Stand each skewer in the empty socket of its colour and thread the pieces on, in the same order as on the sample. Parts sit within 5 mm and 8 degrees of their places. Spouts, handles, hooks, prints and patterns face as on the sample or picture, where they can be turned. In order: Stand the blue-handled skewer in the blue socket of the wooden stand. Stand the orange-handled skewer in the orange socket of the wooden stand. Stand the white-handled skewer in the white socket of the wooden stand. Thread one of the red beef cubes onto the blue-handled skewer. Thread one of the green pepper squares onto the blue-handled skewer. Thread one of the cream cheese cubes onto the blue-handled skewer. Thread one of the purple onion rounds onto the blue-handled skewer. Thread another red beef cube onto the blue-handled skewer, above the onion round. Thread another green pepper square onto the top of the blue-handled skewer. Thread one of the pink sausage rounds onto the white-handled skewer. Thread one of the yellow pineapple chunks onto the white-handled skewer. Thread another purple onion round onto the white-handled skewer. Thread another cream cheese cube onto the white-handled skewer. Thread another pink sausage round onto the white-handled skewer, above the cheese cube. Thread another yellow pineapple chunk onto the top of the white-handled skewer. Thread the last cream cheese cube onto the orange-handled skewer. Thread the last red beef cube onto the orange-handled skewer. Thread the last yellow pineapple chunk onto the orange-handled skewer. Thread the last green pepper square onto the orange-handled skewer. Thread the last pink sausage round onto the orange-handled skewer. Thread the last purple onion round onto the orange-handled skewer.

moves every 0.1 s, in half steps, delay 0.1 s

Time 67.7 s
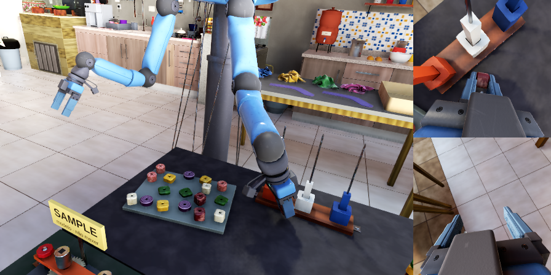C526 R356601503462582457425500566094e428581585 L566623397540591509522500402027e537555470

R500458500e500460500 L500456500e500460500
R500462500e500460500 L500462500e500460500
R500464500e500460502 L500464500e500458500
R500474500e502462504 L500474500e499456496
L500488500
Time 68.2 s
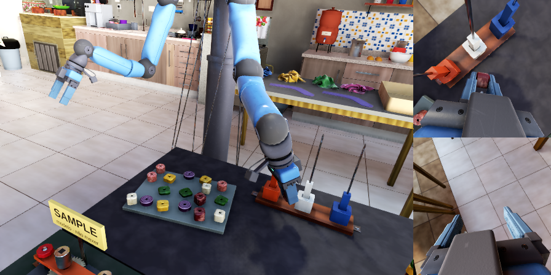C526 R356589503462582457425500566094e428569584 L566612397540591509522500402027e537544470

hold
hold
hold
hold
L493498505500504502500
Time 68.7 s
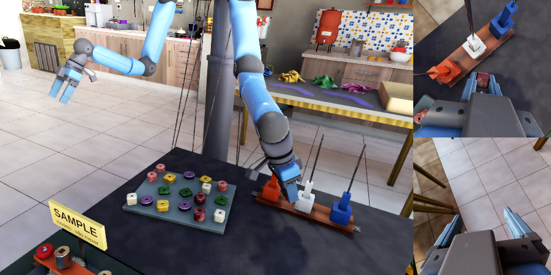C526 R356589503462582457425500566094e428567585 L566612397540591509522501402027e537541470

L485500510501512504500
L472502516501522504500
L463504523501528506500
L457506526501532508500
L455506526501534508500
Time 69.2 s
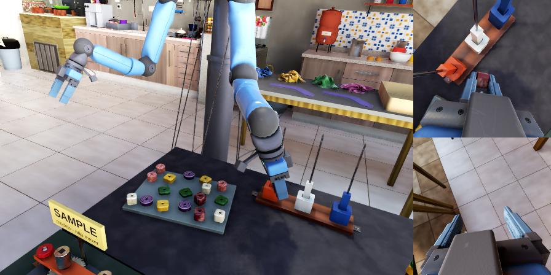C526 R356589503462582457425500566094e428567585 L559613401537593503504501400027e535549478

L453504526501536506500
L455504528501536504500
L455506530501534504500
L458506534499534504500
L461506539498536502500
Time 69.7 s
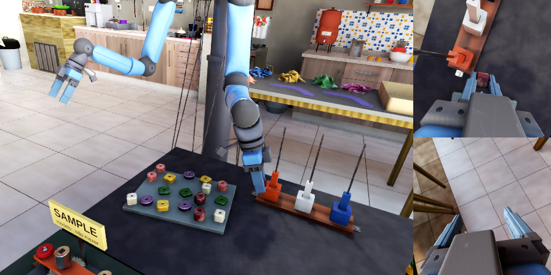C526 R356589503462582457425500566094e428567585 L546614409531595492471501404027e531561492

L463508545498536502500
L466508553498534502500
L469508560498536500500
L472510562498536498500
L474510564498534498500
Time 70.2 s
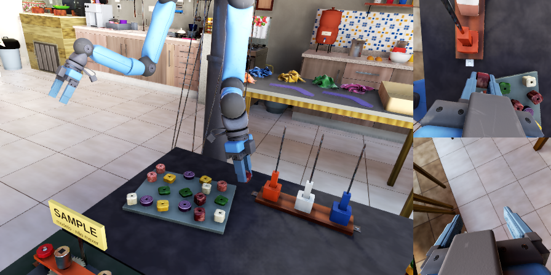C526 R356589503462582457425500566094e428567585 L537616423525595480440499420027e530570512

L474508564498534498500
L472508564496536497500
L472510566496536497500
L474510564496534497500
L475516560495532495500
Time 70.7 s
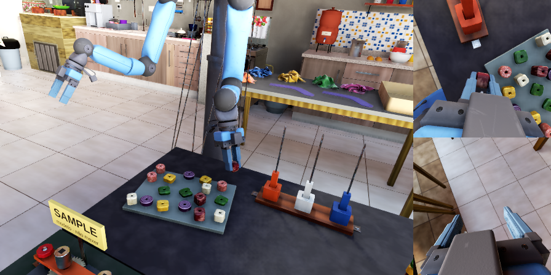C526 R356589503462582457425500566094e428567585 L530619441519593469417498445027e531574535

L476524551495528495500
L484540534498518496500
L492552517498510498500
L497546506
L500530502
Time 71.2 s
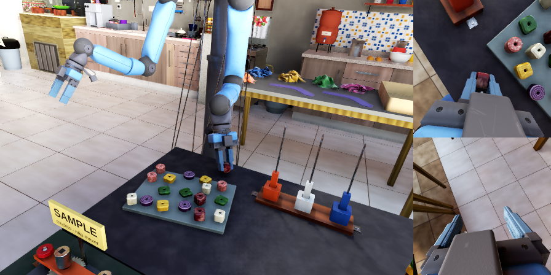C526 R356589503462582457425500566094e428567585 L525629451516591463408500461027e535573550

L500514500
hold
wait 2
L500498500500500500515
hold
hold
